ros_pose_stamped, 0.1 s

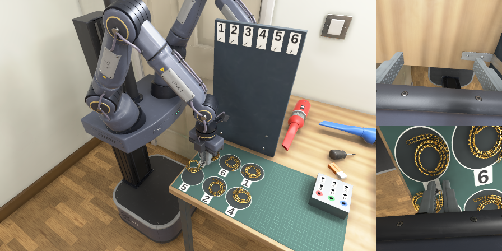R 439 -138 883, 0 0 -100, 99 -17 0, 10. L 462 172 981, 0 0 -100, 0 -100 0, 110. Base. Camera 720 -632 1521, -44 63 -64, 84 54 -5
right_pose: {position: {x: 0.4394, y: -0.1382, z: 0.8829}, orientation: {x: 0.764, y: 0.645, z: -0.001, w: 0.001}}
right_gripper: {position: 0.0099}
left_pose: {position: {x: 0.4619, y: 0.1716, z: 0.9813}, orientation: {x: -1.000, y: 0.000, z: 0.001, w: 0.000}}
left_gripper: {position: 0.1100}
base: {forward: 0.0000, left: 0.0000, turn_left: 0.000}

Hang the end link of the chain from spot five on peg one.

right_pose: {position: {x: 0.4394, y: -0.1398, z: 0.8763}, orientation: {x: 0.764, y: 0.645, z: 0.000, w: 0.001}}
left_pose: {position: {x: 0.4617, y: 0.1715, z: 0.9813}, orientation: {x: -1.000, y: 0.000, z: 0.000, w: 0.000}}
base: {forward: 0.0001, left: 0.0000, turn_left: 0.000}
